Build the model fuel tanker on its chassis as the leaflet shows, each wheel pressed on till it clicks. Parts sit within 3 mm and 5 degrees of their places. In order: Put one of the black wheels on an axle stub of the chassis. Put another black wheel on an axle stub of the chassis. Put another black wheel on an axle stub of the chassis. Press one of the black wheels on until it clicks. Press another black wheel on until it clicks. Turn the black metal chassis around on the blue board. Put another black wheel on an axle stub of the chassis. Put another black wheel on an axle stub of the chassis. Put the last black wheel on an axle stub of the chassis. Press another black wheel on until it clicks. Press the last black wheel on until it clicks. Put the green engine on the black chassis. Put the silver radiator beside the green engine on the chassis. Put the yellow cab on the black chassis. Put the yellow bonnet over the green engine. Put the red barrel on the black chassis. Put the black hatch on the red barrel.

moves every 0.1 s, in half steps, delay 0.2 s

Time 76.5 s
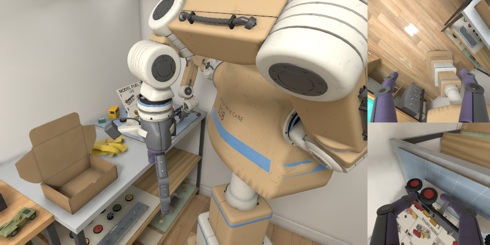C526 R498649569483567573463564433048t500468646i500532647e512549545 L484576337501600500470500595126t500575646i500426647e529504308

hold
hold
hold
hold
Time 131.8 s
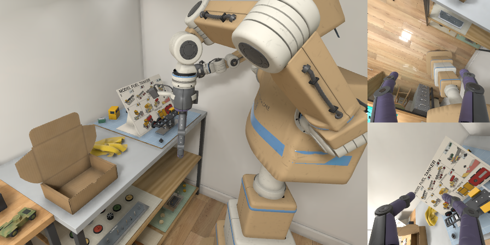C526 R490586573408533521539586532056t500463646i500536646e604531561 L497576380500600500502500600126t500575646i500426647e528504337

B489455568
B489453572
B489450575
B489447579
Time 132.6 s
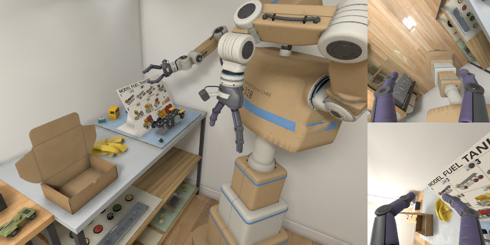C526 R440586559408533480521586545056t500463646i500536646e551531596 L529576387501600500459500591126t500575646i500426647e574504360

B488447579
B488446580
B489450576
B489452574
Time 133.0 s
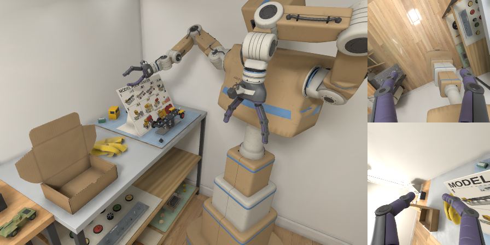C526 R417586542416533458509586549056t500463646i500536646e514531605 L544576397500600500438500579126t500575646i500426647e595504383

B490455567
B490459562
B491463556
B492466552
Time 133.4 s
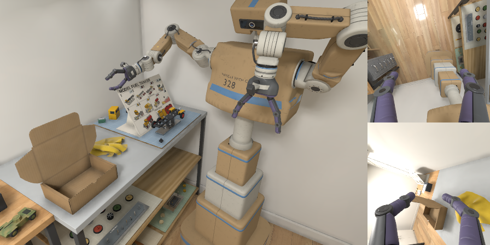C526 R399586523427533441499586550056t500463646i500536646e480531605 L555576409500600500423500563126t500575646i500426647e609504406

B493471544
B494475537
B495481529
B496487520
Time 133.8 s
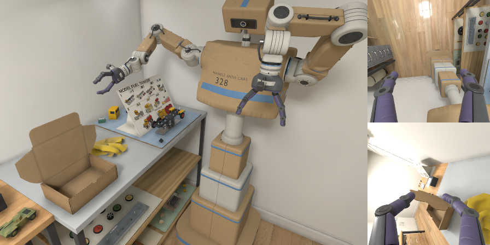C526 R390586507436533430491586549056t500463646i500536646e456531600 L562576418500600500414500551126t500575646i500426647e615504425

B497491513
hold
hold
B502502495
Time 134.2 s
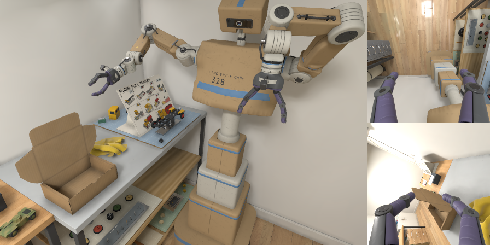C526 R388586501440533427488586549056t500463646i500536646e446531597 L564576422500600500411500546126t500575646i500426647e617504433

B507506486
B508506485
hold
hold
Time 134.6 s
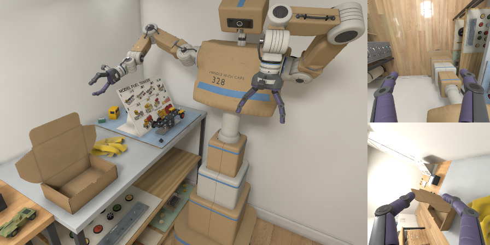C526 R388586504438533428490586549056t500463646i500536646e448531598 L562576420500600500412500548126t500575646i500426647e616504431

hold
hold
hold
hold
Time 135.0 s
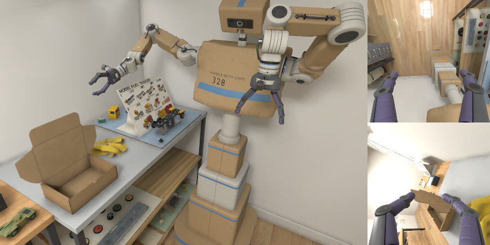C526 R387586504438533429490586549056t500463646i500536646e449531598 L561576420500600500413500549126t500575646i500426647e614504429

hold
hold
hold
hold
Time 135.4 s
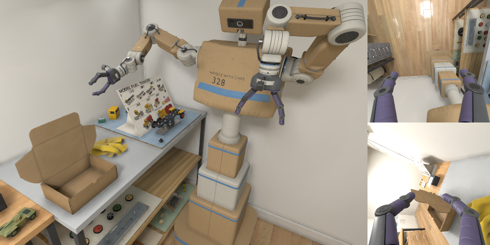C526 R388586504438533429490586549056t500463646i500536646e449531598 L561576419500600501413500549126t500575646i500426647e614504429

hold
hold
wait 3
B501502498
B501504494
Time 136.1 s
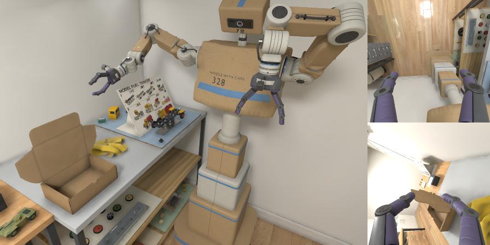C526 R388586504438533429490586549056t500463646i500536646e449531598 L561576419500600500413500549126t500575646i500426647e615504429

B501505492
B501504493
R502498503499500498500 B500499501
R494508517500504491500
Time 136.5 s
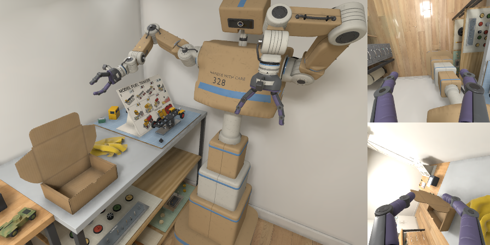C526 R388586505437533430490586549056t500463646i500536646e451531599 L561576418500600500413500550126t500575646i500426647e614504427

R485520538501508481500
R483528555500512470500
R486534570501516461500
R488540586503520455500
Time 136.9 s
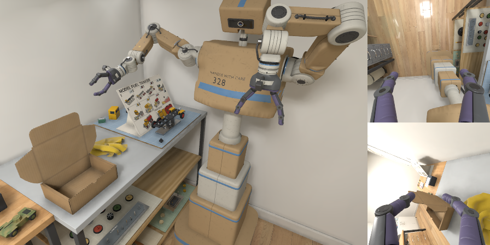C526 R386588509438538431498587549056t500463646i500536646e452530599 L560576419501600500413500550126t500575646i500426647e614504427

R494544601502524451500
R506546606503526451500
R517544605503528452500
R521544600505530456500
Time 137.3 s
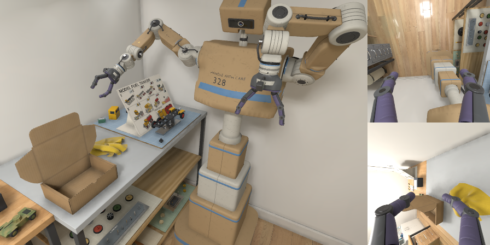C526 R383597524443555439528583548056t500463646i500536646e456524601 L561576418500600500413500550126t500575646i500426647e614504427

R524548597508532457500
R523554592510536456500
R522556586510536460500
R524556585511538462500
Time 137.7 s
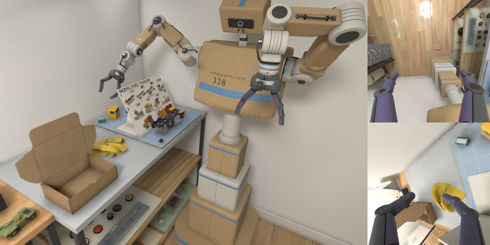C526 R387610550455577454569562538057t500463646i500536646e460520601 L561576419500600500413500550126t500575646i500426647e614504427

R526556584514538463500
R527554581516540466500
R528552580517542468500
R527550581518542470500
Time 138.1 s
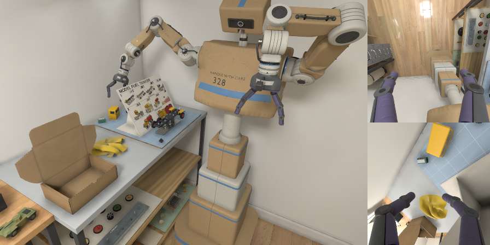C526 R392623569471591471592535518057t500463646i500536646e456521599 L561576419500600500413500550126t500575646i500426647e614504427

R521548584520542473500
R519550588522544474500
R517552589525544475500
R512548580525540479500
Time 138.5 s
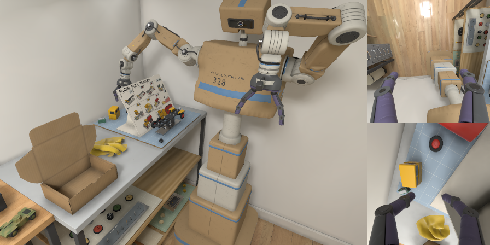C526 R398635588486599490599513490057t500463646i500536646e450527596 L561576419500600500413500550126t500575646i500426647e614504427

R510542572523536483500
R510534559518528488500
R508524544514520492500
R505512525510510497500
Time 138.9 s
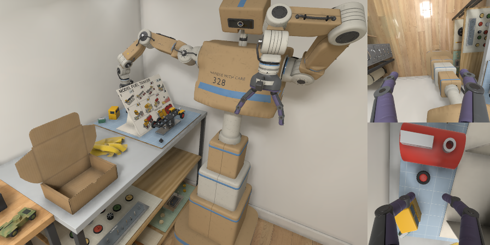C526 R401647606504600509592500460056t500463646i500536646e442539591 L560576419500600500413500550126t500575646i500426647e614504427

R502500508504502500500
hold
hold
hold
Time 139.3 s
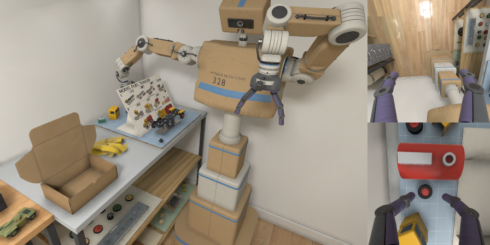C526 R401650613509598515588500452056t500463646i500536646e440546589 L561576419500600500413500550126t500575646i500426647e614504427

R504498500
hold
R503496501
hold
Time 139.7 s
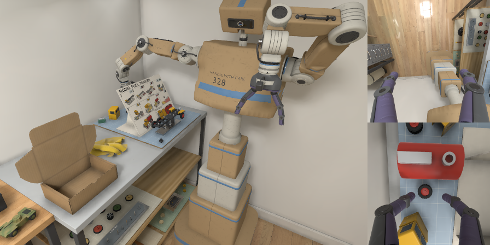C526 R401651612509598515588500452056t500463646i500536646e440546589 L561576419500600500413500550126t500575646i500426647e614504427

hold
R500508500
R496522500
R492532502
R492538502
R496536500501498502500
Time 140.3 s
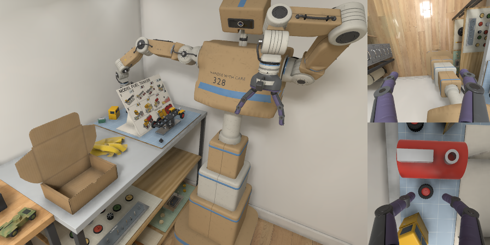C526 R400653612509598515588500452057t500463646i500536646e439549588 L561576419500600500413500550126t500575646i500426647e614504427

R499530503
R502522504
R505514502
R504504500
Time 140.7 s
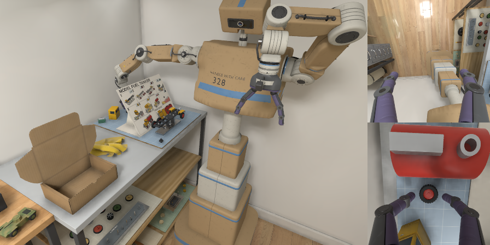C526 R398661613508598515588500453057t500463646i500536646e438559585 L561576419500600500413500550126t500575646i500426647e614504427

hold
hold
hold
hold
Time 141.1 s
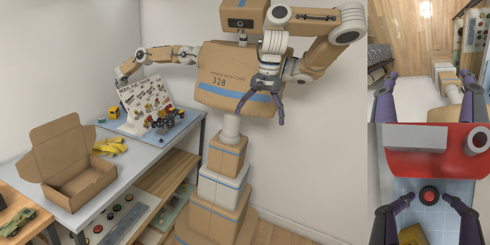C526 R398664613508598516588500453057t500463646i500536646e438562585 L561576419500600500413500550126t500575646i500426647e614504427

Rt500505500i500495500
hold
Rt500505500i500495500
Rt500505500i500495500
Rt500505500i500495500
Rt500505500i500495500
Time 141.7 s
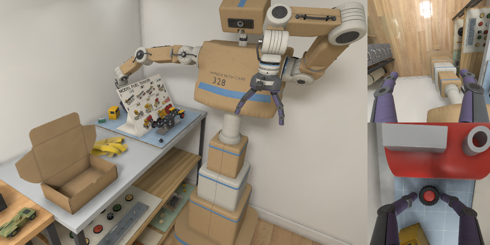C526 R398664613508598515588500453047t500468646i500532646e438562585 L561576419500600500413500550126t500575646i500426647e614504427

Rt500505500i500495500
Rt500503499i500494499
Rt500509497i500485496
Rt500515495i500476492
Rt500513496i500479494
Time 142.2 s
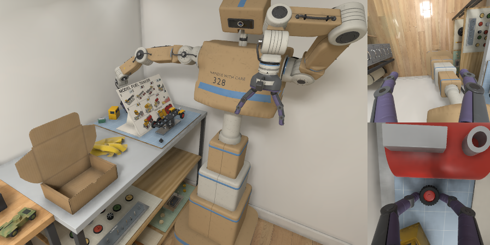C526 R398664613508598515588500453040t500473646i500530647e438562585 L561576419500600500413500550126t500575646i500426647e614504427

Rt500508498i500488497
Rt500506499i500491498
hold
hold
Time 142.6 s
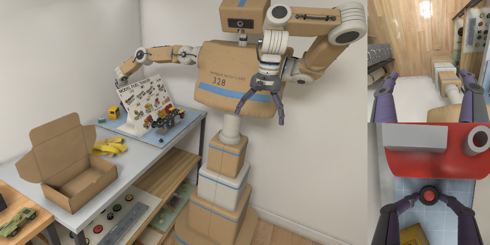C526 R398664613508598516588500453038t500473646i500528646e438562585 L561576419500600500413500550126t500575646i500426647e614504427

R505484502t500507498
R504468500
R507450492498500501500
R508434482
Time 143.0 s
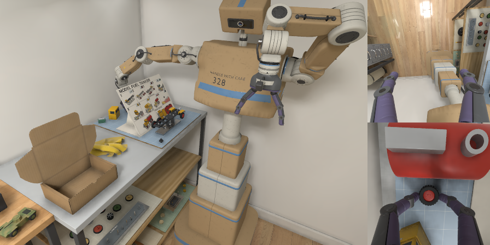C526 R398662613508598516588500453039t500473646i500528646e438560585 L561576419500600500413500550126t500575646i500426647e614504427

R509416467498500501500t500508498i500489497
R511408457496500500500t500509497i500486496
R510402449494500501500t500511497i500484496e520434516
R510400444494500501500t500513496i500482495
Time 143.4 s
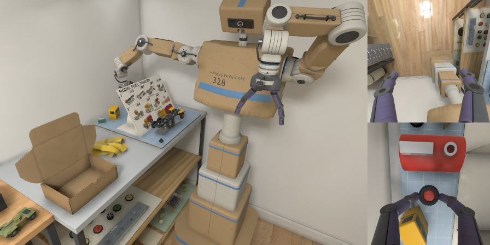C526 R399647607507599515588501453038t500473646i500528646e440546588 L561576419500600500413500550126t500575646i500426647e614504427

R509398442496500500500t500514496i500479494
R507398442496500500500t500516495i500477493
R506396440494500501500
R507398442494500501500
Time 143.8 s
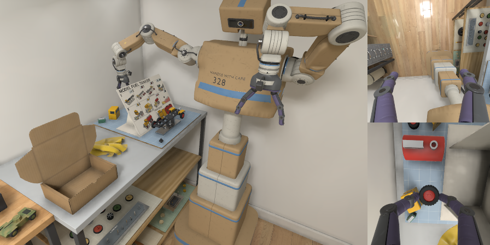C526 R400625595505599512588501453037t500473646i500527646e445530591 L561576419500600500413500550126t500575646i500426647e614504427

R510398440493500499500e516440471
R513400440e516438464
R515406439496500500500e518440463
R513416445494500501500e521446463
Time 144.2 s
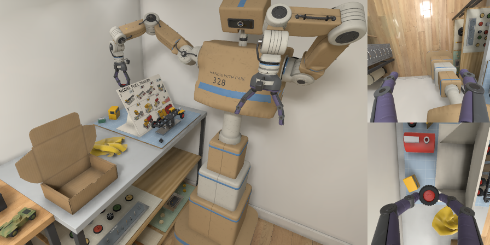C526 R401606584503600508588501453037t500473646i500527646e450517589 L561576419500600500413500550126t500575646i500426647e614504427

R514436458e515462469
R511454471496500500500e508476477
R506474483
R504490495t500510497i500485496
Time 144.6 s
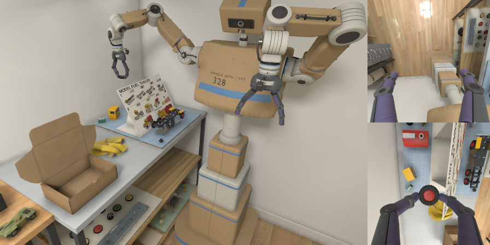C526 R403588571502600506588501453037t500473646i500527646e455506582 L561576418500600500413500550126t500575646i500426647e614504427

Rt500506498i500491498
hold
hold
Rt500509498i500488497 B500503496
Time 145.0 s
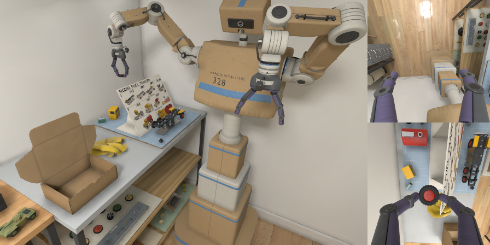C526 R404586570502600505588500453038t500473646i500528646e456504581 L561576419500600500413500550126t500575646i500426647e614504427

Rt500511497i500486496 B502507489
Rt500512497i500483495 B504512480
Rt500514496i500481494 B506517472
Rt500515495i500478493 B508523464
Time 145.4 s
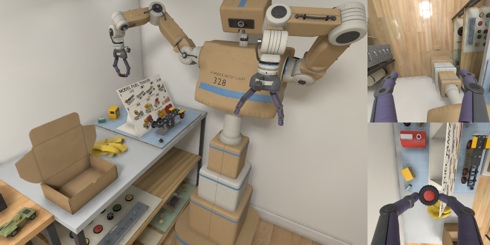C526 R406586572502600504587500451038t500473645i500528646e458504582 L560576417500600500415500552126t500575646i500426647e614504425

Rt500510497i500486496 B509527457
Rt500506499i500491498 B510530450
B512535443
Rt500508498i500488497 B514538437
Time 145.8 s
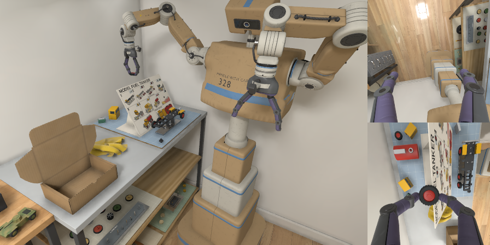C526 R421586582503600504581500441038t500473645i500528646e471504585 L555576410500600500421500562126t500575646i500426647e610504413

Rt500510497i500485496 B516542431
Rt500507498i500491498 B516544428
B517546425
Rt500507498i500489497 B518548421
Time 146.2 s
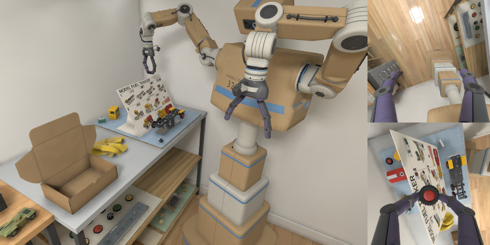C526 R447586595504600503568500426038t500473646i500528646e496504588 L544576400501600500435500576126t500575646i500426647e599504393

Rt500509498i500486497 B519549419
Rt500511497i500484496 B519550418
Rt500513496i500481494 B519550419
Rt500507498i500489497 B519550419
